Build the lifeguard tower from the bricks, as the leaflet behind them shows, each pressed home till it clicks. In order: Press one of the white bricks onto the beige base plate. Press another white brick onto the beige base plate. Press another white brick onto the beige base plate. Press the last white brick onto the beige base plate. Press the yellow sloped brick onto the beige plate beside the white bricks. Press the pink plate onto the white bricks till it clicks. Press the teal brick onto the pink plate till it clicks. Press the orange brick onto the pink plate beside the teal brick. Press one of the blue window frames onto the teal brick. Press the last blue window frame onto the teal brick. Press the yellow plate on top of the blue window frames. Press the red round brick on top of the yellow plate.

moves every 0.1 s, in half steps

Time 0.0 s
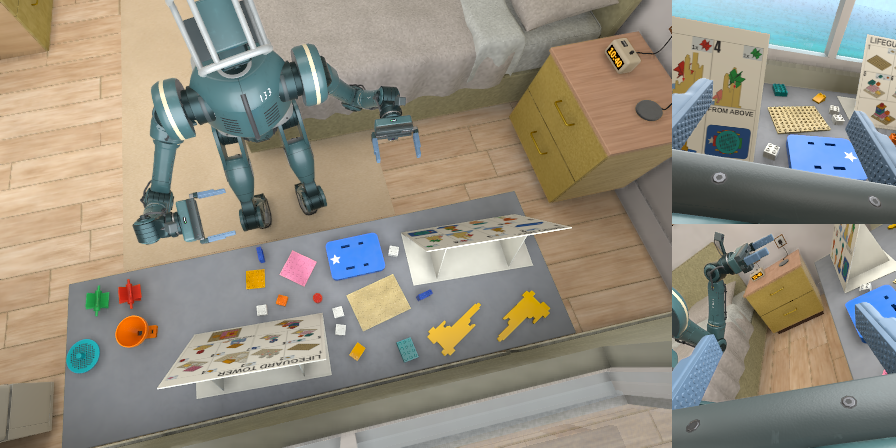C569 R420741350595511528524530408110e344788381 L542747395511507401401504489110e512798494

hold
B501498499
B502494498
B504487496
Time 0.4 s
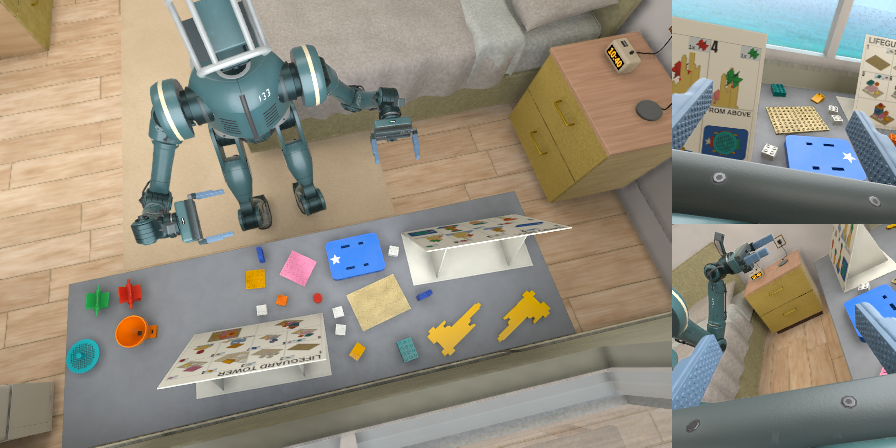C569 R419741350595511528524530408110e343788381 L541747394511507401401504489110e511798493

B507481494
B509475492
B510471490
B511468489
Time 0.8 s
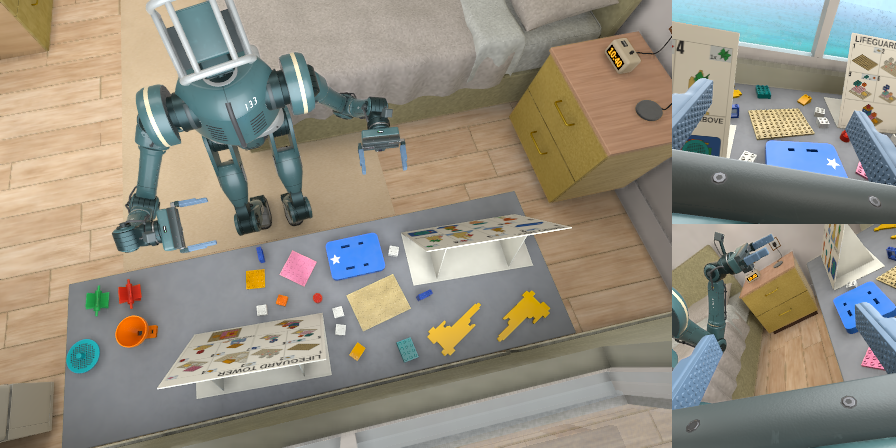C569 R406741342596511525521530407110e332788376 L529747383508507401400504492110e503798484

B512466489
B512465489
B512465488
B512467489
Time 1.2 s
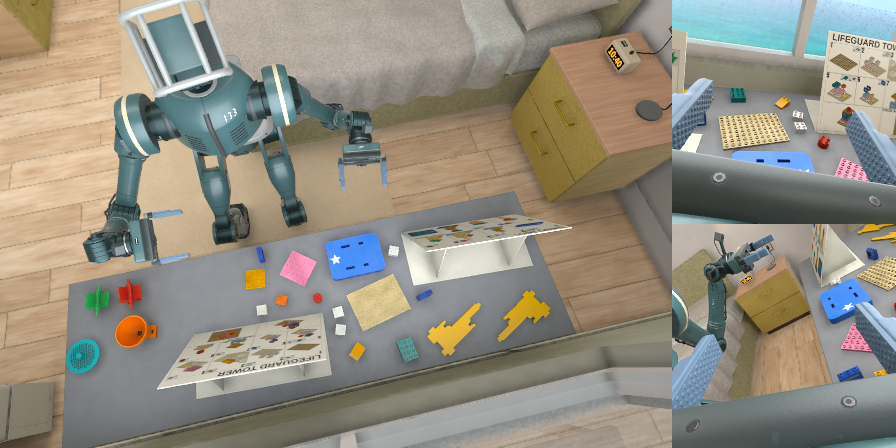C569 R389741333597511522518530406110e316788370 L514747370505507400400504496110e491798472

B511470490
B509474491
B507479493
B505485495
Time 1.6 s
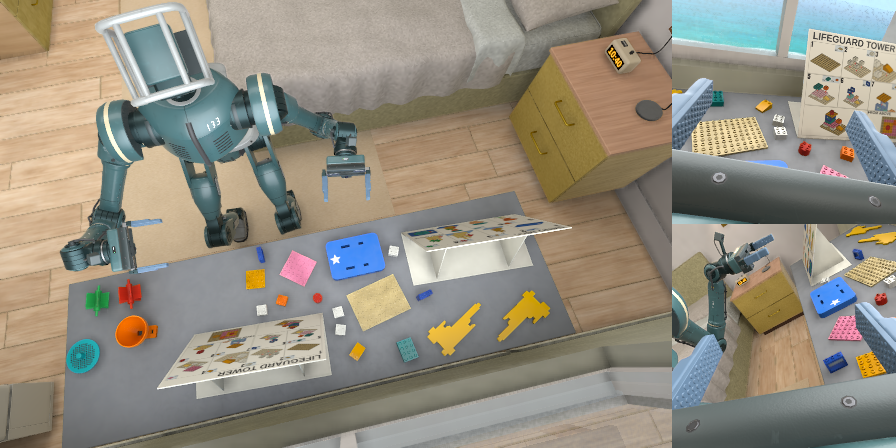C569 R378741328597511520516530406110e304788365 L503747361502507400400504498110e481798462

B503491497
hold
hold
hold
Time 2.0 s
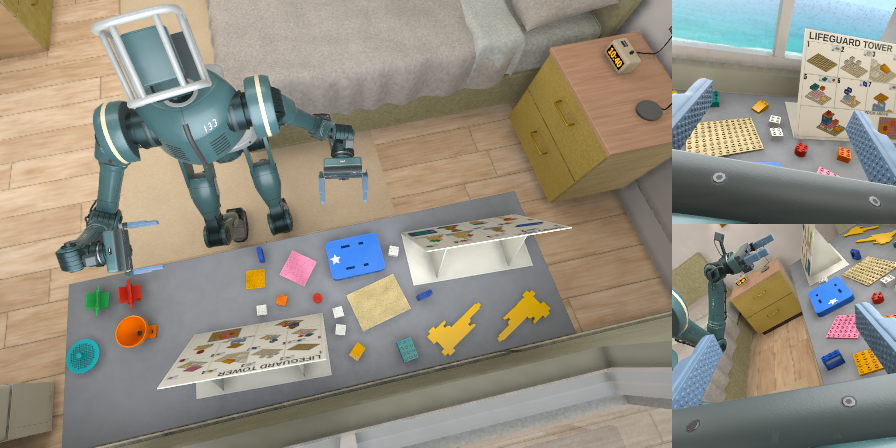C569 R375741327597511519515530406110e302788365 L501747359502507400400504498110e479798461

hold
hold
L503498486504500500460
L505496471510500501460
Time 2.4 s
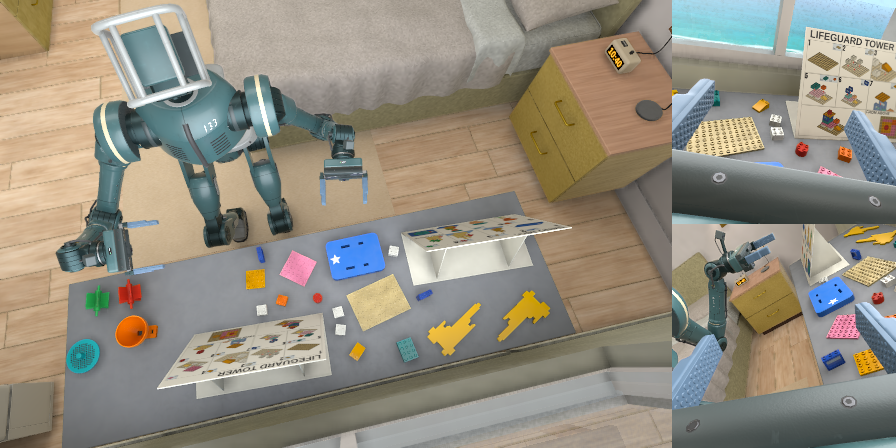C569 R375741327597511519515530406110e302788365 L501746357502509400400504499103e481797460

L508494450518502503460
L511492431527502502460
L514492420531500500464
L514496420532500501500
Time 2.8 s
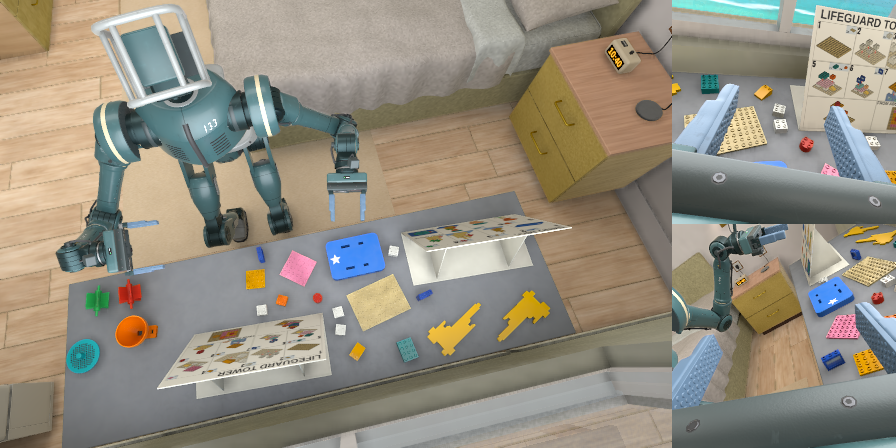C569 R375741327597511519515530406110e302788365 L504745342501529404400503500067e501784450

L509508428532500501500
L505522440532498501500
L498540456532496501500
L493556467532496501500
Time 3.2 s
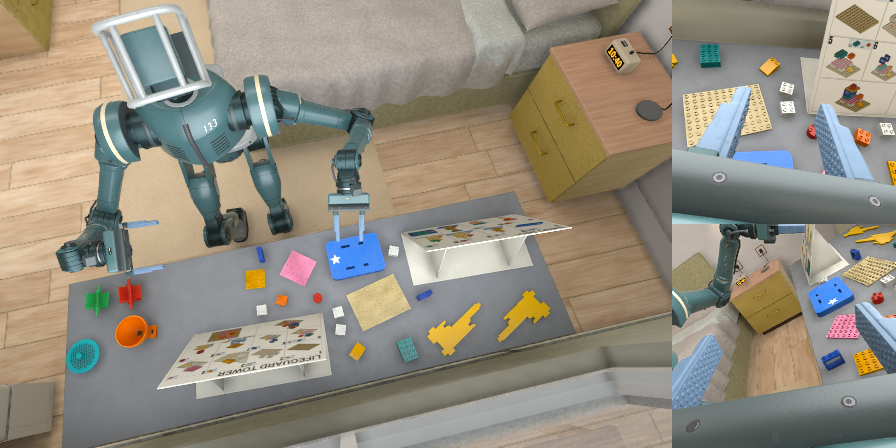C569 R375741327597511519515530406110e302788365 L504751330502551414400502499054e515765441

L489566471529496501500
L489566471527496502500e503494453
L486570464528496503500e490518433
L483574451530494502500
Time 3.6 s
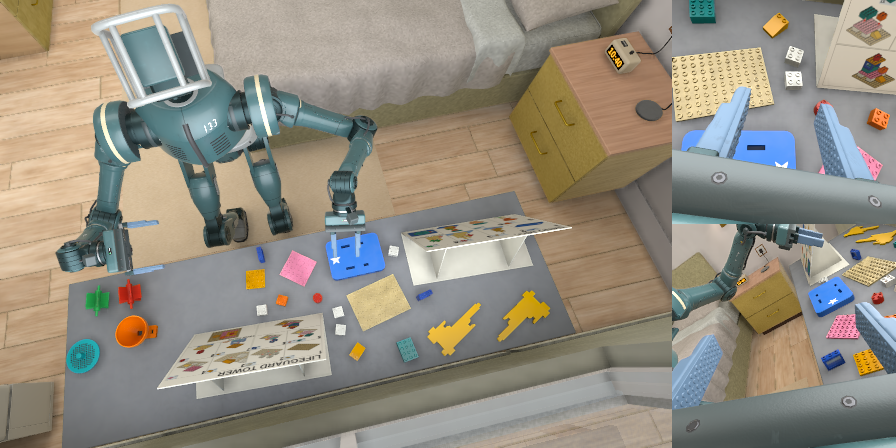C569 R375741327597511519515530406110e302788365 L501766323503568427400501496054e516762430

L481576441525486503500
L479574433518478503500
L479574430507476500500
L484574430499478498500
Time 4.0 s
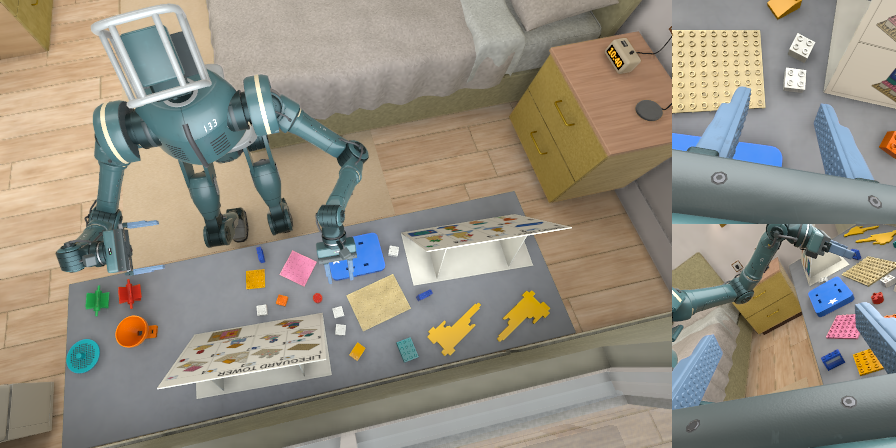C569 R375741327597511519515530406110e302788365 L498780310512576436401501484054e508770412

L489578434493484500500
L492578439488492500500
L496570448487496499500
L498556459489498498500
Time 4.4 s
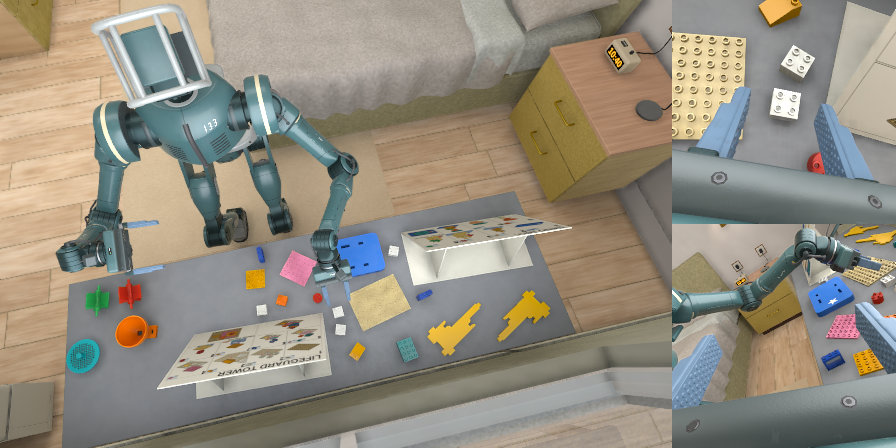C569 R375741327597511519515530406110e302788365 L495796297517572433403501476054e500777405

L498540471492498498500
L500526481493498500500
L501514490
hold
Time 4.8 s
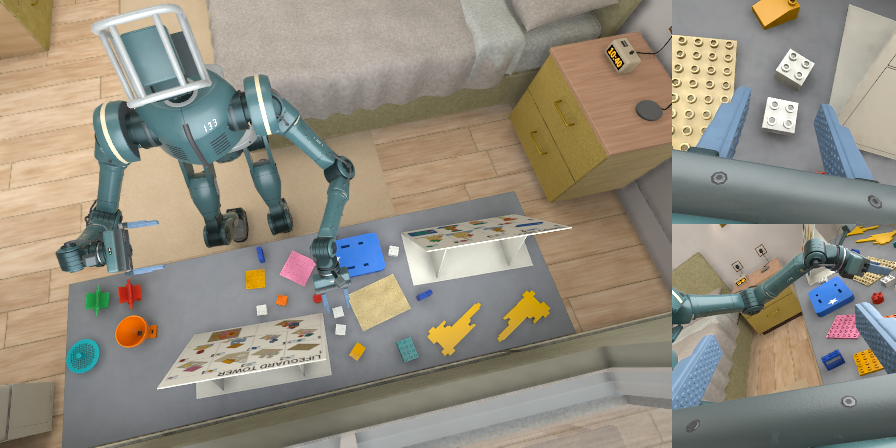C569 R375741327597511519515530406110e302788365 L495802292519568429403500475054e497780403

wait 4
L501500502
hold
hold
hold
L500514493
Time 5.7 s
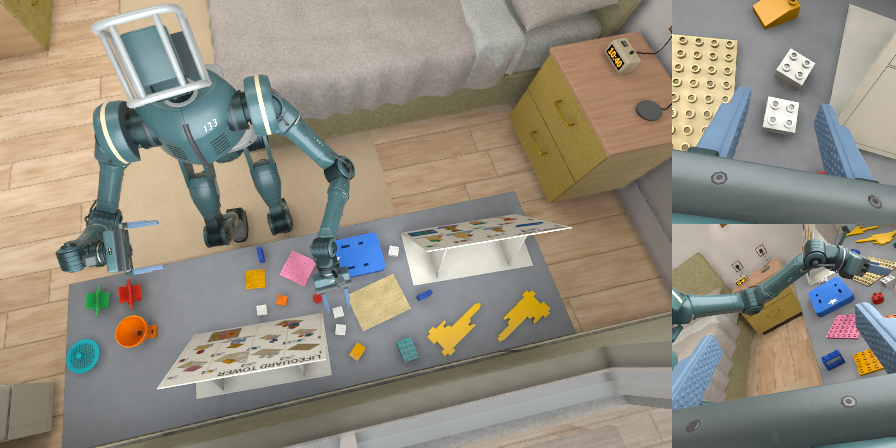C569 R375741327597511519515530406110e302788365 L495802292519568429403500475054e497780404

L500528486
L500536486
L501538490
L500534496
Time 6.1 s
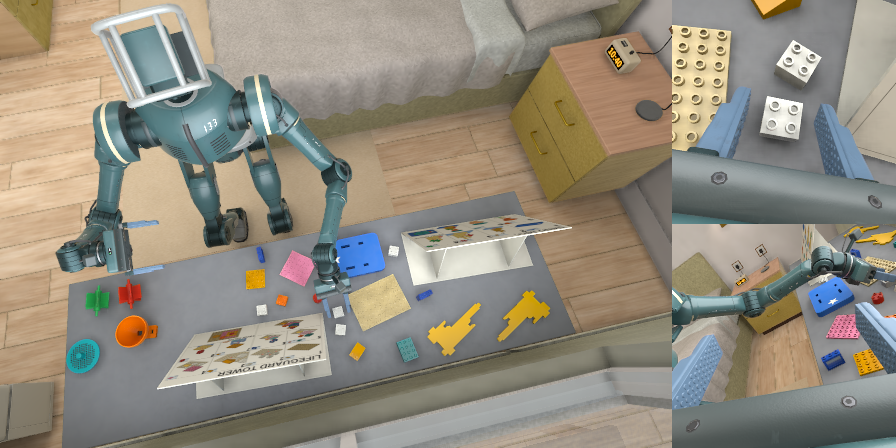C569 R375741327597511519515530406110e302788365 L495810289518568429403500475054e495782402

L500524500
L501512502
hold
hold
L500498500500500500464
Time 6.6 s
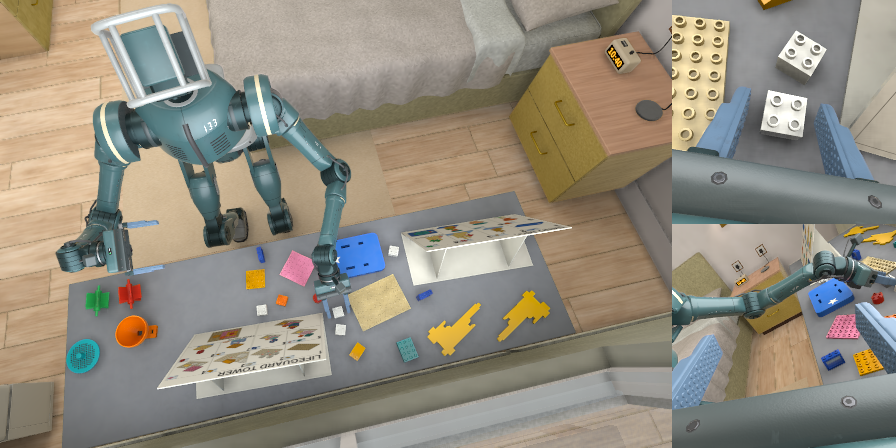C569 R375741327597511519515530406110e302788365 L495813289519568429403500475054e494783403

hold
hold
L500500500
hold
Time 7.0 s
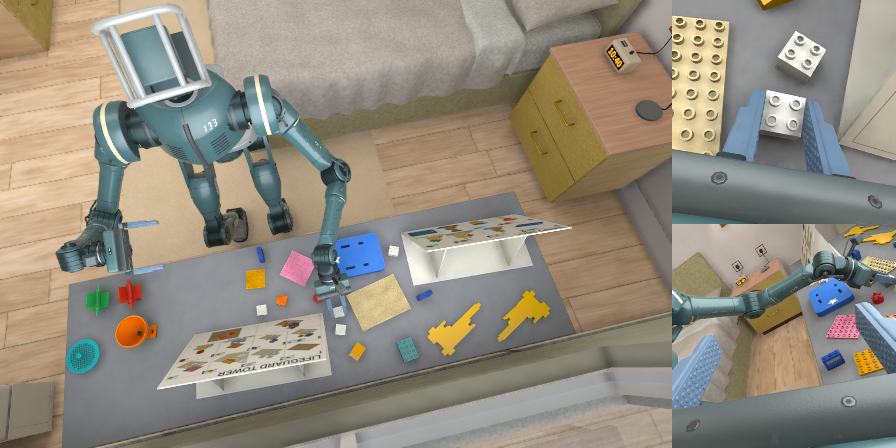C569 R375741327597511519515530406110e302788365 L495812289519568429403500475031e494783403

hold
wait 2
L500490500
L500480500
L507468500
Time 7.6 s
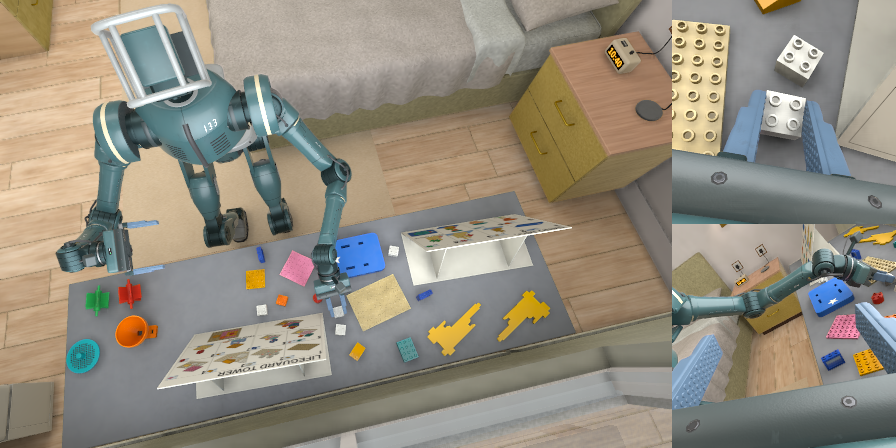C569 R375741327597511519515530406110e302788365 L495810289518568429403500475030e495782402

L517464501500502500500
L540472503500506500500
L563484505500508500500
L583486507500502500500
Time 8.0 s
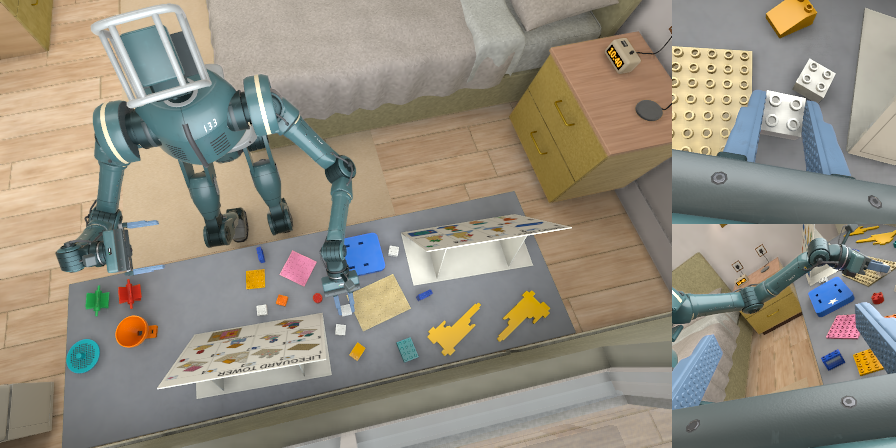C569 R375741327597511519515530406110e302788365 L501805290517568429403500477030e499778404

L594482507500492500500
L597480500500480500500
L590480493500472500500
L572494494499474498500
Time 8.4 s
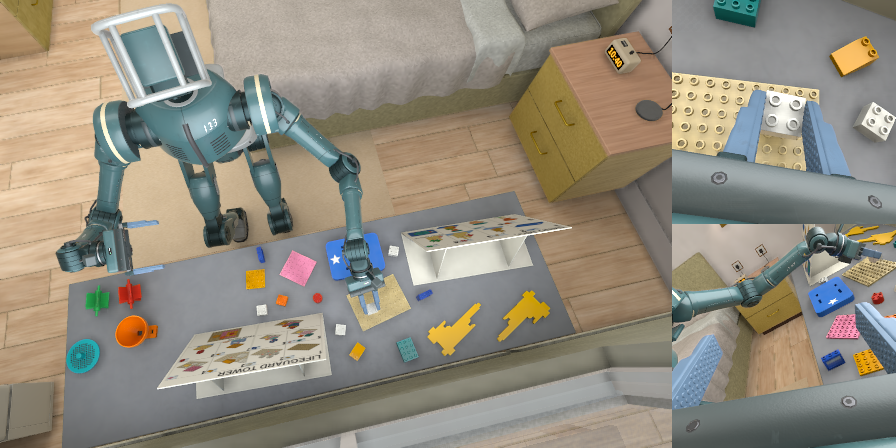C569 R375741327597511519515530406110e302788365 L524801290524569431406500466030e502773402

L552510500499480498500
L530522502
L510524501
hold
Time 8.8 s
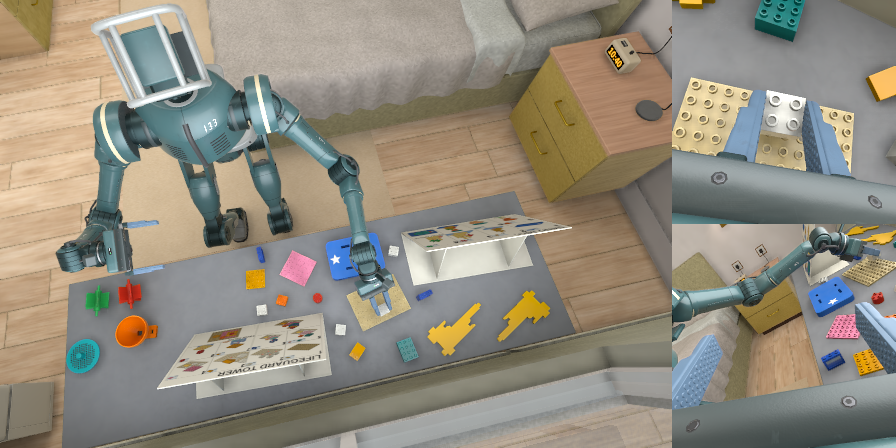C569 R375741327597511519515530406110e302788365 L531804290531568434409500458030e501773400

L498506501
hold
L500500500
hold
hold
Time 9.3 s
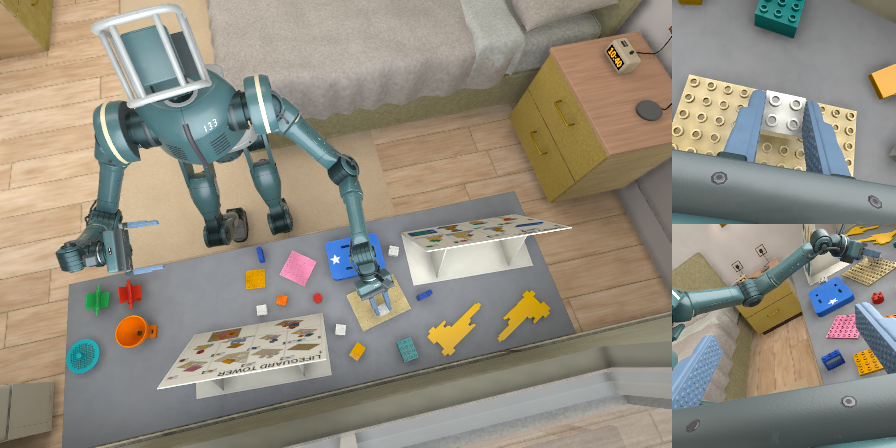C569 R375741327597511519515530406110e302788365 L531805290531568434409500458030e501774401

L496506498
L495512496501502502500
L496516498
L500516500
